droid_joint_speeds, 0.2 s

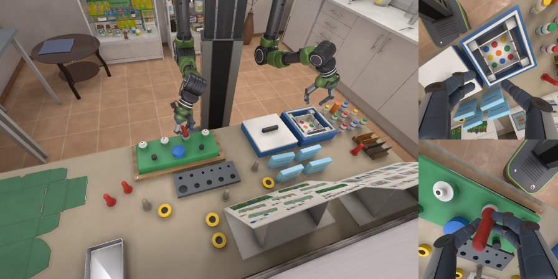R joints -6 -5 111 -32 -81 -129, 470 -237 124, 1 0 -100, -68 73 -1, 12, tips 0 -17 145, 12 13 144, -12 11 145. L joints 20 -6 129 -29 -93 -141, 396 391 217, 0 0 -100, 37 93 0, 44, tips 0 31 145, 12 -30 147, -12 -30 147. Torso joints 773. Base. Camera 1077 -208 814, -62 9 -78, 9 99 4

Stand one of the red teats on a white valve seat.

[0.00, 0.00, 0.00, 0.00, 0.00, 0.00, 1.00, 0.000, 0.000, 0.000, 0.000, 0.005, 0.003, 0.000, 0.000, 0.000, 0.00, 0.00, 0.00, 0.00, 0.00, 0.00, 0.65, 0.000, 0.000, 0.000, 0.000, 0.000, 0.000, 0.000, 0.000, 0.000, -0.001, 0.000, 0.000, 0.00]
